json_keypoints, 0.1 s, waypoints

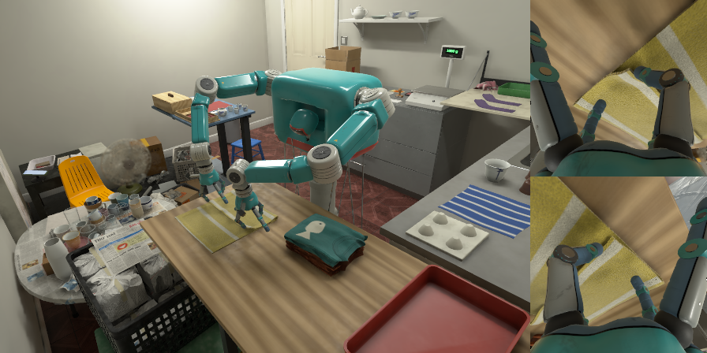R 467 -183 41, -14 -1 -99, -99 0 14, 55, tips 0 -34 123, 96 0 109, 0 34 123, -96 0 109. L 465 77 42, -13 1 -99, 99 1 -13, 56, tips 0 34 123, 96 0 109, 0 -35 123, -95 0 110. Base. Camera 1027 943 760, -53 -71 -46, -78 62 -7
{"right": {"points": [483.2, -181.7, 160.2, 504.2, -183.0, 36.2, 429.7, -183.2, 46.4], "thumb": [0.0, -34.4, 123.0], "index": [95.8, 0.0, 108.9], "middle": [0.0, 34.2, 123.4], "ring": [-96.2, 0.0, 108.6]}, "left": {"points": [480.4, 76.9, 161.0, 503.0, 77.8, 37.2, 427.8, 77.1, 46.7], "thumb": [0.0, 34.4, 123.1], "index": [96.2, 0.0, 108.5], "middle": [0.0, -34.8, 123.0], "ring": [-94.7, 0.0, 109.9]}, "base": [0.0, 0.0, 0.000]}

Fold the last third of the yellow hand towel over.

{"right": {"points": [498.8, -180.8, 164.7, 509.5, -182.1, 42.3, 457.1, -182.2, 49.1], "thumb": [0.0, -22.4, 123.0], "index": [96.0, 0.0, 108.7], "middle": [0.0, 22.7, 123.4], "ring": [-95.4, 0.0, 109.0]}, "left": {"points": [500.1, 76.9, 166.1, 509.1, 77.7, 43.6, 456.6, 77.3, 51.2], "thumb": [0.0, 22.9, 123.0], "index": [96.6, 0.0, 108.5], "middle": [0.0, -23.1, 123.0], "ring": [-96.6, 0.0, 108.1]}, "base": [0.0, -0.1, 0.001]}
